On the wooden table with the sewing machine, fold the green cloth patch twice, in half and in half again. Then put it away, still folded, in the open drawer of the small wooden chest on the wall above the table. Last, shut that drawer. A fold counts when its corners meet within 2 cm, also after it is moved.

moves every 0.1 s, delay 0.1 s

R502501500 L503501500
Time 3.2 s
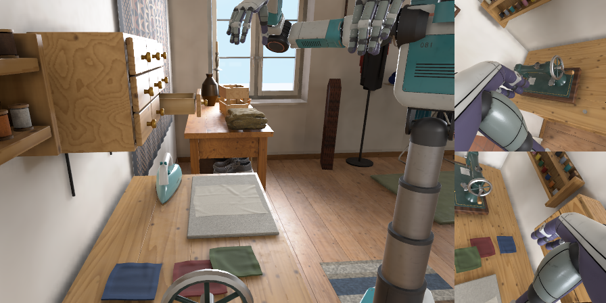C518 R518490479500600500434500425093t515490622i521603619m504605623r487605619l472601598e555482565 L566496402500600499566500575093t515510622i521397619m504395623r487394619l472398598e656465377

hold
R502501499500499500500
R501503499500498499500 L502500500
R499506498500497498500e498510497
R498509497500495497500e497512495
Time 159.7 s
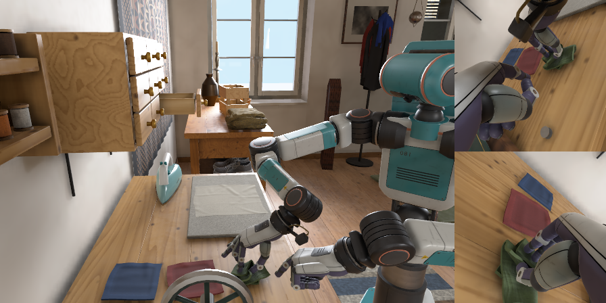C518 R515633417490600501401490509017t519541621i521575624m504570623r486620612l468609594e535580496 L540618380484599501585514449000t533422594i529390616m505471574r492474569l481472564e649582372

hold
hold
hold
hold
Rt498486501i500493499m500498499
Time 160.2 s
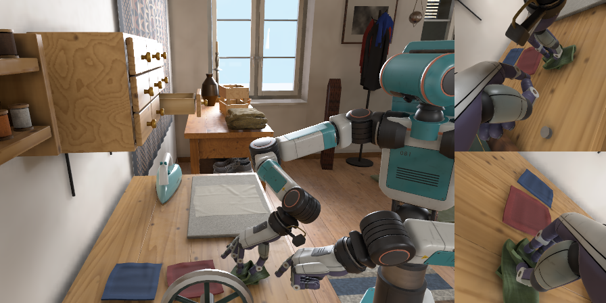C518 R514633417491600501401491510017t519541621i521575624m504570623r486620612l468609594e535580496 L540618380484599501585514449000t533422594i529390616m505471574r492474569l481472564e649582372

Rt500501500m500498500
Rt502514495i500493499
Rt503519494
hold
Rt501507496
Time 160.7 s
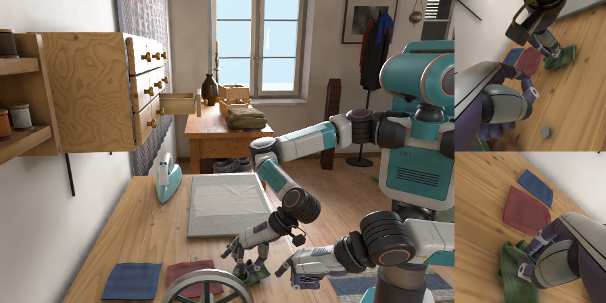C518 R514633417491600501401491509004t521549618i521568623m504568623r486620612l468609594e535580496 L540618380484599501585514449000t533422594i529390616m505471574r492474569l481472564e649582372

hold
hold
Rt500503499
hold
hold
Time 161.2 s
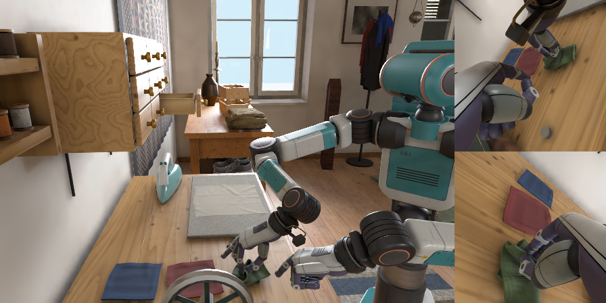C518 R514633417491600501401491509002t521552616i522569623m504568623r486620612l468609594e535580496 L540618380484599501585514449000t533422594i529390616m505471574r492474569l481472564e649582372

R501495500500497500500
R500490501500495500500
R499488501500494500500
R499489501500494500500
R498488500500494499500
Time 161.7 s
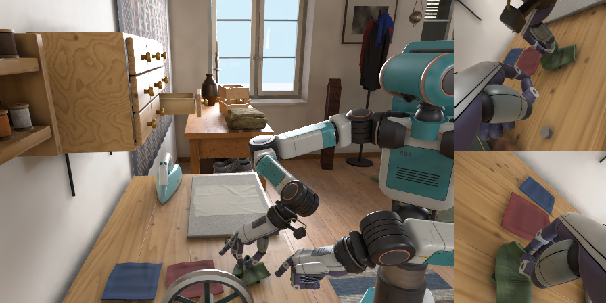C518 R514629418491600500400491502002t521552616i521570623m504568623r486620612l468609594e535578498 L540618380484599501585514449000t533422594i529390616m505471574r492474569l481472564e649582372

R497488500500494497500
R496488500500493497500t500502499e497489512
R497490500500494497500
R499494500500496498500
hold
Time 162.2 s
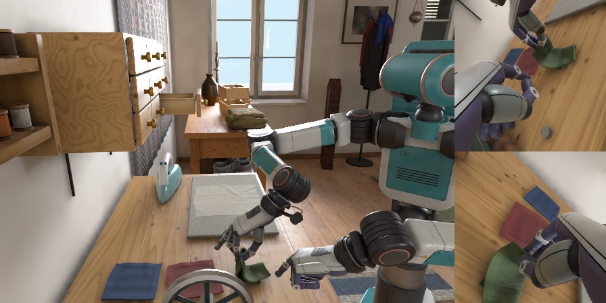C518 R512623417496600499401496491002t521552616i521570623m504568623r486620612l468609594e533573502 L540618380484599501585514449000t533422594i529390616m505471574r492474569l481472564e649582372

hold
hold
R497498499500500496500
R492496498501499492500
R490494498501498491500
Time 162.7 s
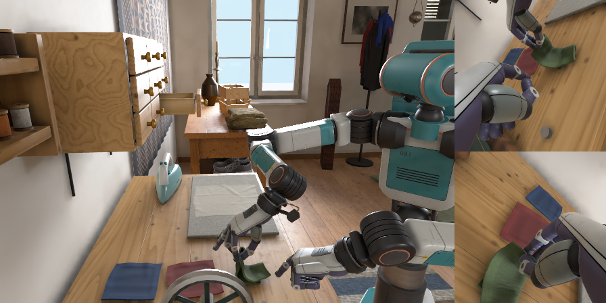C518 R510622417502600500401502489002t521552616i521570623m504568623r486620612l468609594e533572503 L540618380484599501585514449000t533422594i529390616m505471574r492474569l481472564e649582372

R491494497501498491500
R491494498501499492500
R492495498501499492500
R496497499
hold
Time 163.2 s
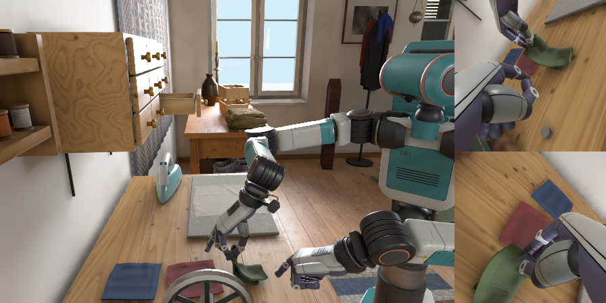C518 R505619416517599502402517487002t521552617i521570623m504568623r486620612l468609594e533571501 L540618380484599501585514449000t533422594i529390616m505471574r492474569l481472564e649582372

hold
hold
hold
R499495500501500497500
R497489499501500494500
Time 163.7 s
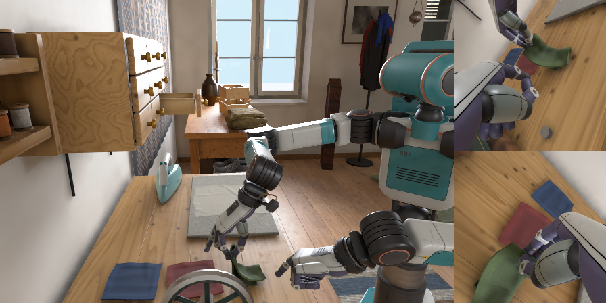C518 R505619416517598502402517487002t521551617i521570623m504568623r486620612l468609594e533570501 L540618380484599501585514449000t533422594i529390616m505471574r492474569l481472564e649582372

R497486498501500493500
R498488499501500494500
R500493499
R501498500500500499500
hold
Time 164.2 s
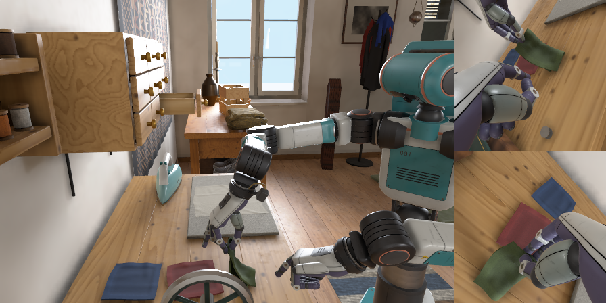C518 R503613415527596503405527487002t521551617i521570623m504568623r486620612l468609594e533568498 L540618380484599501585514449000t533422594i529390616m505471574r492474569l481472564e649582372

hold
hold
R505492502500496500500
R509484503500493500500
R513482505500491500500
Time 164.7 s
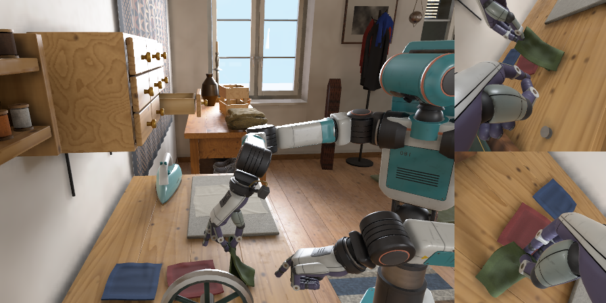C518 R505610416527596505405527482002t521551617i521570623m504568623r486620612l468609594e533567499 L540618380484599501585514449000t533422594i529390616m505471574r492474569l481472564e649582372

R516486507500490500500
R520491509500489500500
R523496511500487500500
R525499511500487500500e500500521
R525500511500487500500e500498519
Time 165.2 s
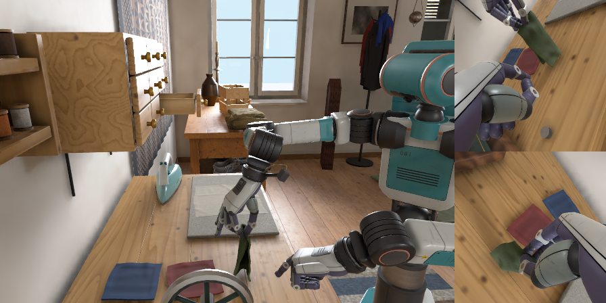C518 R515605421525596510412527462002t521551617i521570623m504568623r486620612l468609594e532565508 L540618380484599501585514449000t533422594i529390616m505471574r492474569l481472564e649582372

R523500511501488500500
R519500509501490499500
R512500505500494499500
hold
hold
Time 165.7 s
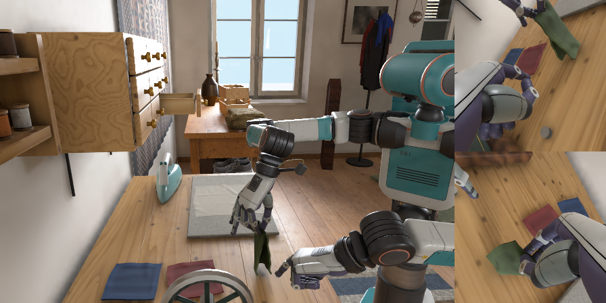C518 R523605425523596514418527449002t521551617i521570623m504568623r486620612l468609594e532565513 L540618380484599501585514449000t533422594i529390616m505471574r492474569l481472564e649582372

R501500499
hold
hold
hold
hold
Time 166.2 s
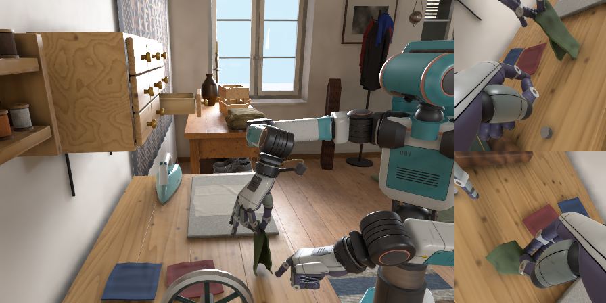C518 R523605425523596514418527449002t521551617i521570623m504568623r486620612l468609594e532565512 L540618380484599501585514449000t533422594i529390616m505471574r492474569l481472564e649582372

hold
hold
hold
hold
hold
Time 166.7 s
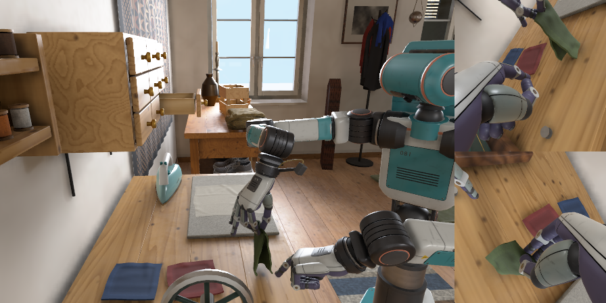C518 R523605425523596514418527449002t521551617i521570623m504568623r486620612l468609594e532565512 L540618380484599501585514449000t533422594i529390616m505471574r492474569l481472564e649582372

hold
R511501505
R519501509
R517502508
R510505505
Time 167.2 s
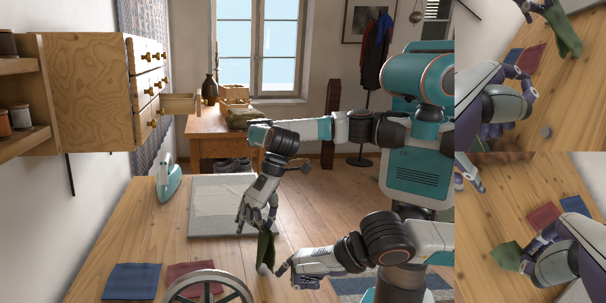C518 R528606428523596514418527449002t521551617i521570623m504568623r486620612l468609594e533565515 L540617380484599501585514449000t533422594i529390616m505471574r492474569l481472564e649582372

R500508499
R492509495
R489510493
R488511493501500499500
R487511492
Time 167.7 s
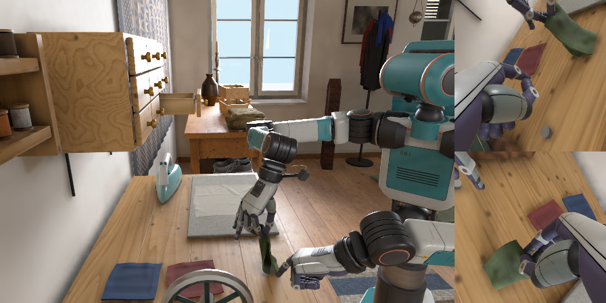C518 R524611426524596515419528449002t521551617i521570623m504568623r486620612l468609594e533567513 L540618380484599501585514449000t533422594i529390616m505471574r492474569l481472564e649582372

R487511492500500499500
R487511492501500499500
R487511492
R488512492500500499500
R488512493500501499500
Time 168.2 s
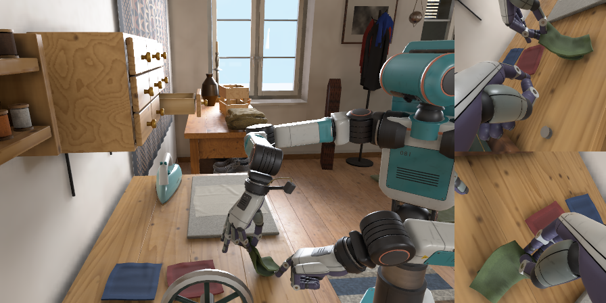C518 R516616422526595516419531450002t521551617i521570623m504568623r486620612l468609594e533569509 L540618380484599501585514449000t533422594i529390616m505471574r492474569l481472564e649582372

R488511493501500499500
R487511493501500499500
R487511493e501503491
R488511493500500500500e501502490
R489509493
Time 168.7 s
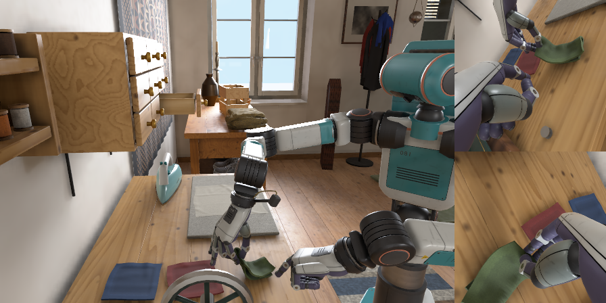C518 R508623417529594517420533450002t521551617i521569623m504568623r486620612l468609594e533571502 L540617380484599501585514449000t533422594i529390616m505471574r492474569l481472564e649581372

R489508493500500500500
R489508494
R491507494
R495504497
hold
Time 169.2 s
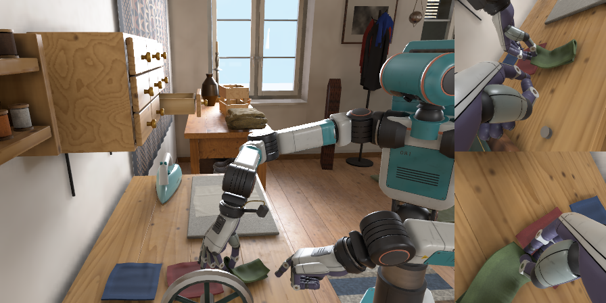C518 R502627414529594518420534450002t521551617i521569623m504568623r486620612l468609594e534573497 L540618380484599501585514449000t533422594i529390616m505471574r492474569l481472564e649582372

hold
R502500500
R503500500500500501500
R508496503497500506500
R514493507493499511500
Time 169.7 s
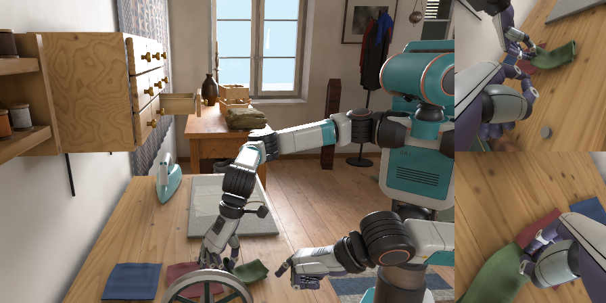C518 R503626414525596516419530450002t521551617i521570623m504568623r486620612l468609594e534573500 L540618380484599501585514449000t533422594i529390616m505471574r492474569l481472564e649582372

R517492509492499513500
R518494509492499513500
R518496508492498512500
R518499508491498512500
R518501508491498513500
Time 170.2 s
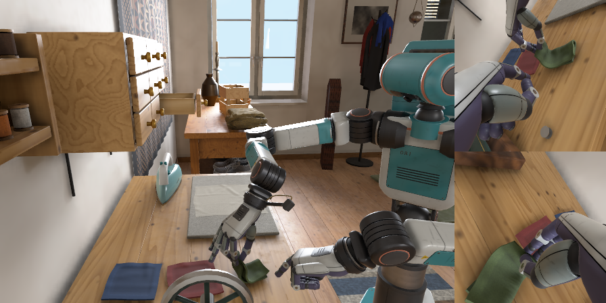C518 R510624419500600500416500445002t521552616i521570623m504568623r486620612l468609594e534574515 L540618380484599501585514449000t533422594i529390616m505471574r492474569l481472564e649582372

R518503508492498513500
R517503508492498512500
R516503508492497511500e504502520
R511502504495498507500
hold
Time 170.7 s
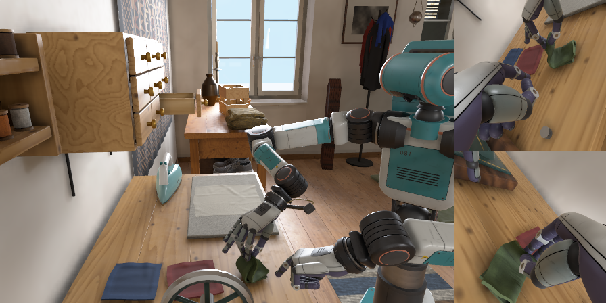C518 R517624422480597485421475444002t521552616i521570623m504568623r486620612l468609594e535576524 L540618380484599501585514449000t533422594i529390616m505471574r492474569l481472564e649582372

hold
R501500501
R502500501
R506505502499500502500
R510510504498500504500
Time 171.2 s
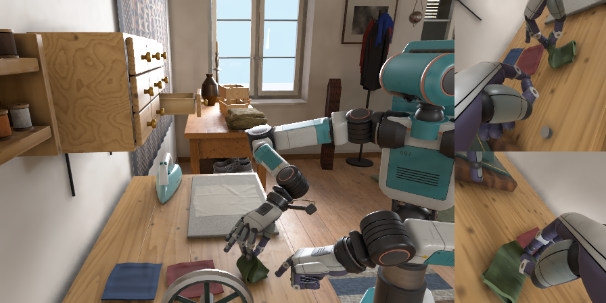C518 R518625422479597485421475444002t521552616i521570623m504568623r486620612l468609594e536576524 L540618380484599501585514449000t533422594i529390616m505471574r492474569l481472564e649582372

R512512505497500504500
R511512505497500504500
R509510503499500501500
R507509502502500497500
R505509501504500495500
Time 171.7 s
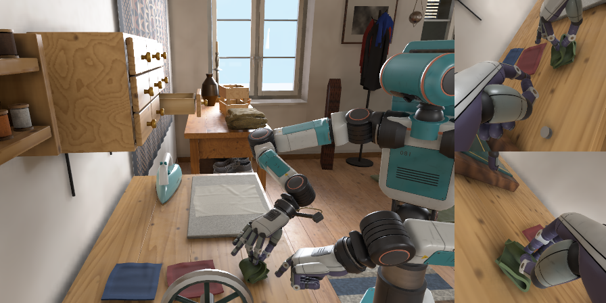C518 R523631424476596483422470444002t521552616i521570623m504568623r486620612l468609594e537579526 L540618380484599501585514449000t533422594i529390616m505471574r492474569l481472564e649582372

R504508501504500494500
R503504500
R503501500501500499500
hold
hold
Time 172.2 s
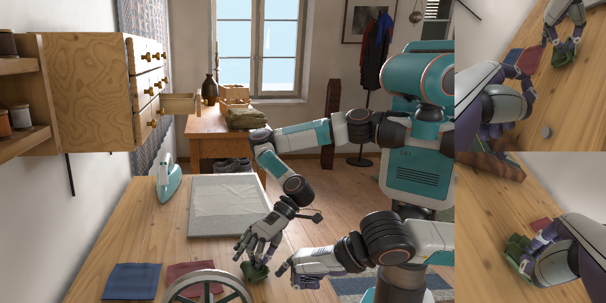C518 R524633425481597487421477443002t521552616i521570623m504568623r486620612l468609594e537579525 L540618380484599501585514449000t533422594i529390616m505471574r492474569l481472564e649582372

R501502499502500498500
R501503499503500495500
R501503499504500495500
R501503500504500495500
R501503500
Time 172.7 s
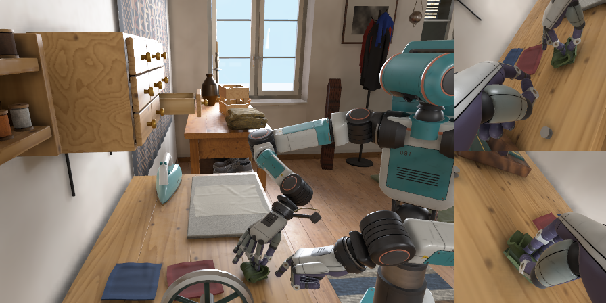C518 R524634425487599491420485443002t521552616i521570623m504568623r486620612l468609594e536579524 L540618380484599501585514449000t533422594i529390616m505471574r492474569l481472564e649582372

hold
hold
hold
R502503500t498493504
Rt497481505
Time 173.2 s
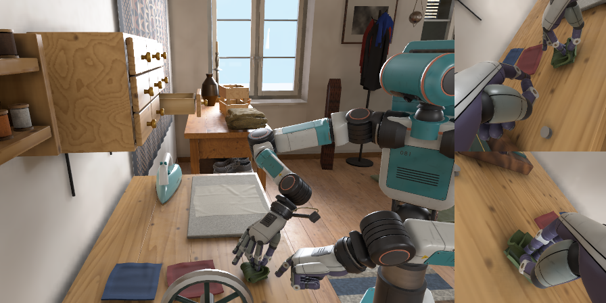C518 R523634425489599492419487442003t521551617i521570623m504568623r486620612l468609594e536579523 L540618380484599501585514449000t533422594i529390616m505471574r492474569l481472564e649582372

Rt497480505
Rt498482503
Rt498481501
Rt498483500
hold
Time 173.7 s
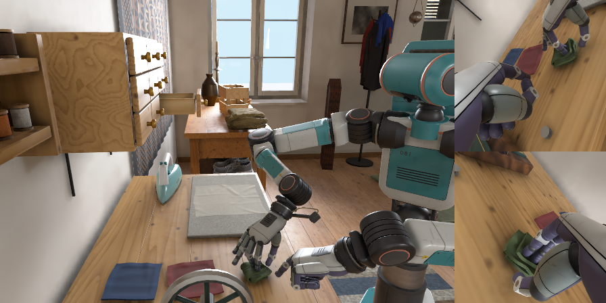C518 R523634424489599492419486443029t517524622i521568623m504568623r486620612l468609594e536579523 L540618380484599501585514449000t533422594i529390616m505471574r492474569l481472564e649582372

hold
hold
L495508509500503501500
L488517518500506501500
L485522523500508502500
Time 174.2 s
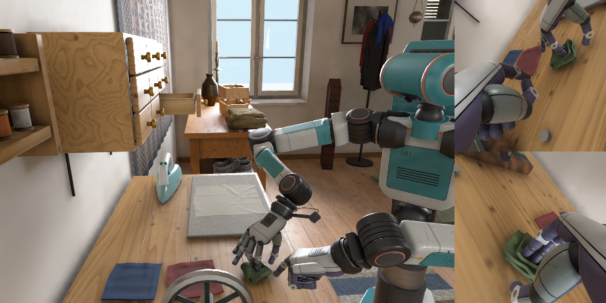C518 R523634424489599492419486443038t516515622i521568623m504568623r486620612l468609594e536579523 L537621384484599502582515445000t533422594i529390616m505471574r492474569l481472564e646583375

L484522524499508503500
L484522524499508502500
L485522523500508502500
L489520518500506502500e474501526
L493518513500503501500e479497520
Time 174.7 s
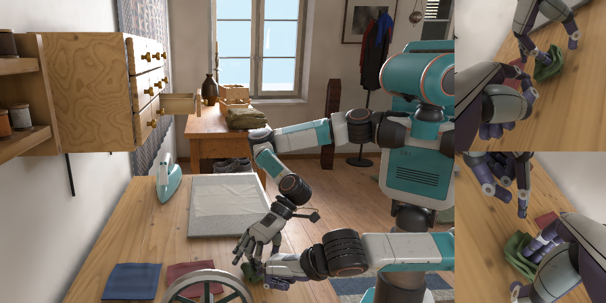C518 R523634424489599492419486442037t516515622i521568623m504568623r486620612l468609594e536579523 L527633396481598504573517434000t533422594i529390616m505471574r492474569l481472564e635588385

L497514507e483497516
L501513503e487499513
L503512501e489499512
L503511501e489499512
L503507500
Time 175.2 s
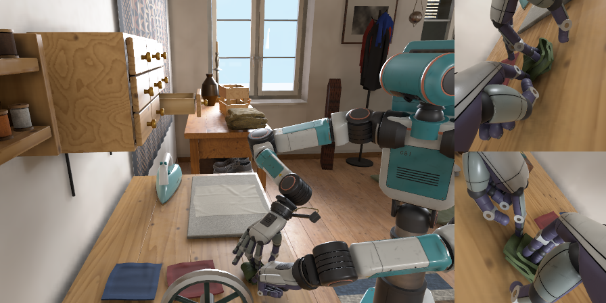C518 R523634424489599492419486442037t516515622i521568623m504568623r486620612l468609594e536579523 L526640398480598505572518433000t533422594i529388615m505471574r492474569l481472564e633588388

hold
Li500503501
hold
L503501501i500504501
L503494501
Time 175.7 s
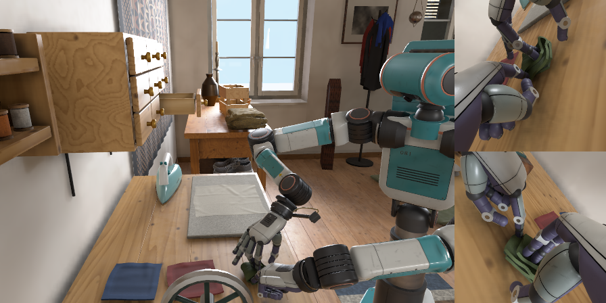C518 R524634424489599492419486442037t516515622i521568623m504568623r486620612l468609594e536579523 L526640398480598505572519433000t533422594i529387615m505471574r492474569l481472564e633588388

L502488501i500505502e490485503
L499487503499500500500e487481505
L496489506i500499500e484485510
L496498508e484494515
L498506506
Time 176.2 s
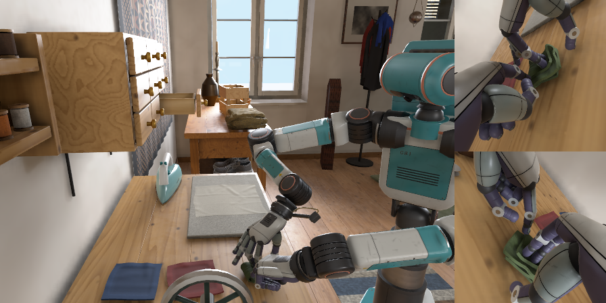C518 R524634424489599492419486442037t516515622i521568623m504568623r486620612l468609594e536579523 L524636400480598504572518433000t533422594i529391616m505471574r492474569l481472564e631583387

L501510503
L503510503
hold
L503503501
hold
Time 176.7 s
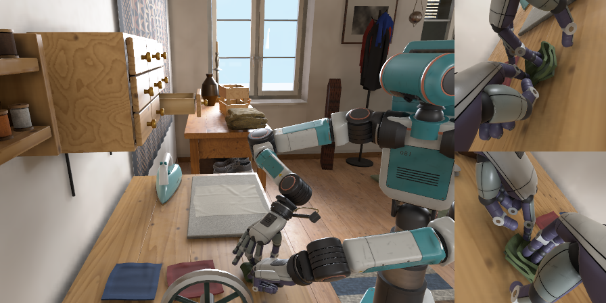C518 R524634424489599492419486443037t516515622i521568623m504568623r486620612l468609594e536579523 L524639401480598505572518433000t533422594i529389615m505471574r492474569l481472564e631584388

hold
L502494500
L500488499
L499495499
L500506500
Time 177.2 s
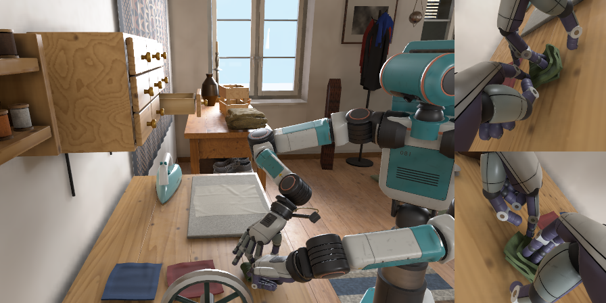C518 R524634424489599492419486442037t516515622i521568623m504568623r486620612l468609594e536579523 L522636400480598504572518433000t533422594i529390616m505471574r492474569l481472564e629583389

L501511501
L503511502
L504507501
hold
L503503501
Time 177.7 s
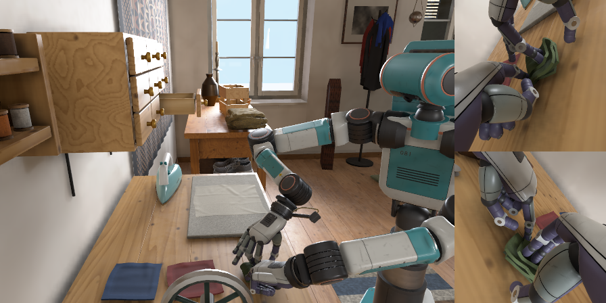C518 R524634424489599492419486443037t516515622i521568623m504568623r486620612l468609594e536579523 L522640400480598505572518433000t533422594i529388615m505471574r492474569l481472564e628585391

Li500503501
hold
L504501501i500504502
L504494501
L503487501
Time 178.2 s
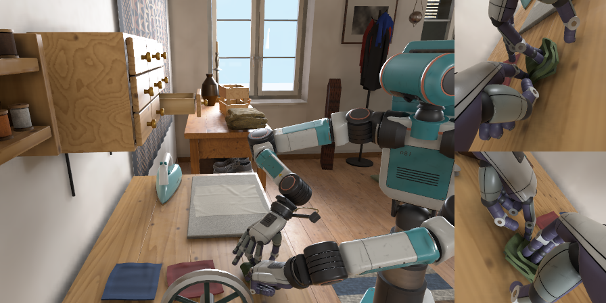C518 R524634424489599492419487442037t516515622i521568623m504568623r486620612l468609594e536579523 L522639400480598505572518433000t533422594i528389615m505471574r492474569l481472564e629585391

L501488505i501503501
L499493510i501501500
L499501509i500499499
L501508505i500498499
L503511502
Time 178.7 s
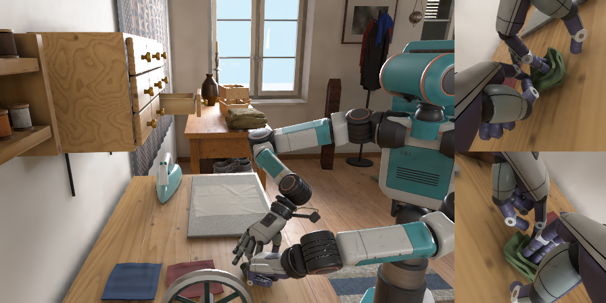C518 R524634424489599492419487442037t516515622i521568623m504568623r486620612l468609594e536579523 L521638403480598504572518433000t533422594i529391616m505471574r492474569l481472564e627584392

L503510502
L504507502i500499500
hold
hold
Li500503501
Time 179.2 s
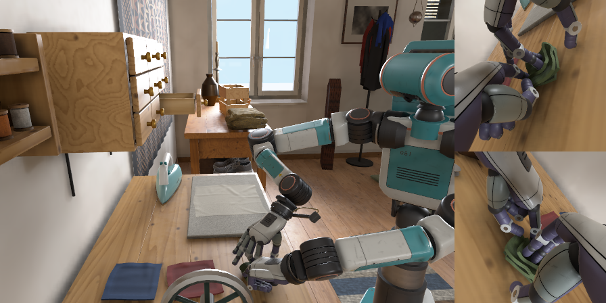C518 R524634424489599492419486442037t516515622i521568623m504568623r486620612l468609594e536579523 L521640403480598505572518433000t533422594i529387615m505471574r492474569l481472564e627585393

L503500501
L503494500i501504502
L504487499
L507485496i501503502e495488500
L510486493
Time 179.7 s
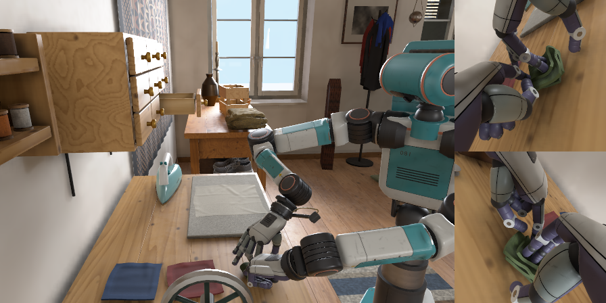C518 R524634424489599492419487442037t516515622i521568623m504567623r486620612l468609594e536579523 L521637403480598504572518433000t533422594i529391616m505471574r492474569l481472564e628584392

L513489488i500499499
L515493487i500497498
L514494487i500498499
L512495489
L508497494
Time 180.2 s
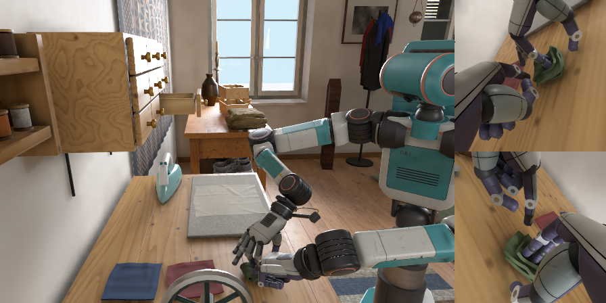C518 R524634424489599492419487442037t516515622i521568623m504567623r486620612l468609594e536579523 L527632396480598504572518433000t533422594i529389616m505471574r492474569l481472564e635581383

hold
hold
hold
hold
hold
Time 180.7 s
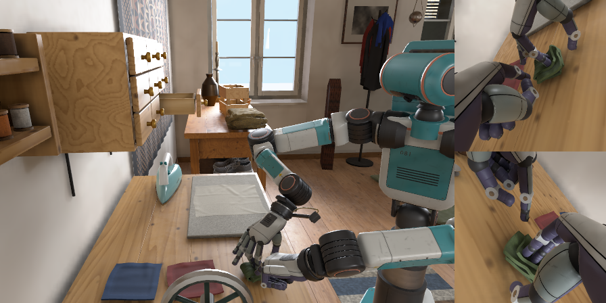C518 R524634424489599492419487442037t516515622i521568623m504567623r486620612l468609594e536579523 L528631395480598504572518433000t533422594i529389616m505471574r492474569l481472564e635581382

hold
hold
hold
hold
hold
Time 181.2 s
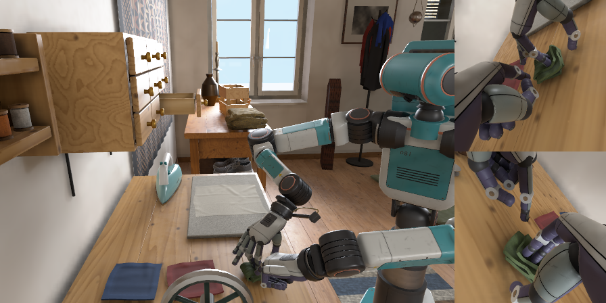C518 R524634424489599492419487442037t516515622i521568623m504567623r486620612l468609594e536579523 L527631395480598504572518433000t533422594i529389616m505471574r492474569l481472564e635581382

hold
hold
L502503507
L501506515
L500508517
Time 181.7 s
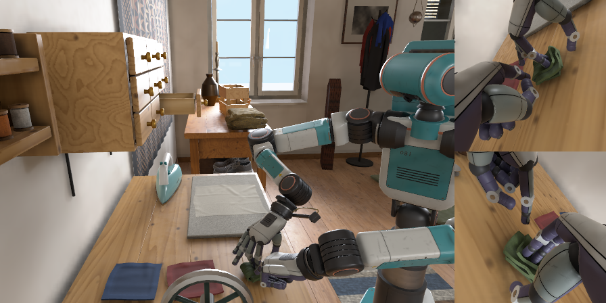C518 R524634424489599492419487442037t516515622i521568623m504567623r486620612l468609594e536579523 L527633398480598504572518433000t533422594i529389616m505471574r492474569l481472564e635582383

L500508514
L501509510
L502510506
L502510503
L502510502
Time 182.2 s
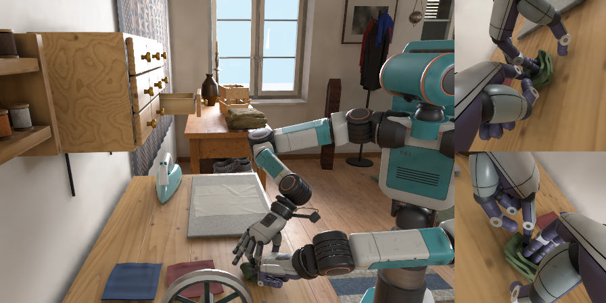C518 R524634424489599492419487442037t516515622i521568623m504567623r486620612l468609594e536579523 L527637403480598504572518433000t533422594i529389616m505471574r492474569l481472564e635584384

L502506502i500501500
hold
hold
R501496500501500499500
R500489500502500498500 Li500502501
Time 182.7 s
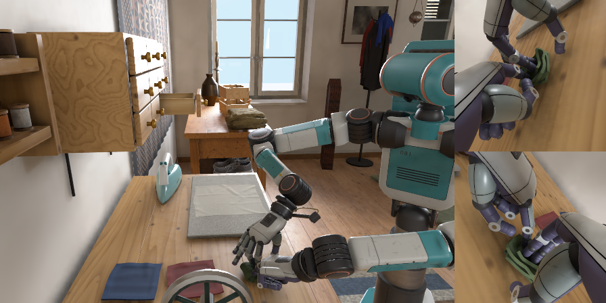C518 R524633424490599492419487442037t516515622i521568623m504568623r486620612l468609594e536578523 L526639403479598505572518433000t533422594i529389615m505471574r492474569l481472564e634586385

R499486501502500498500
R498486502501499498500 Li500503501
R496490503502493498500
R493493504503488498500
R492495506503485497500
